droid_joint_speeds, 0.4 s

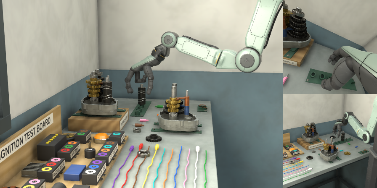R joints -15 8 100 5 -71 6, 608 189 105, -3 15 -99, 98 21 1, 70, tips 19 11 149, 31 100 150, 8 100 150, -13 48 80. Torso joints 788. Base. Camera -427 1607 457, 57 -79 -21, -81 -59 0

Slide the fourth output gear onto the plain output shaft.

[0.10, 0.54, -0.94, 0.14, 0.33, -0.54, 0.39, 0.000, 0.000, 0.000, 0.000, 0.000, 0.000, 0.000, 0.000, 0.000, 0.000, 0.000, 0.000, 0.000, 0.000, 0.000, 0.000]
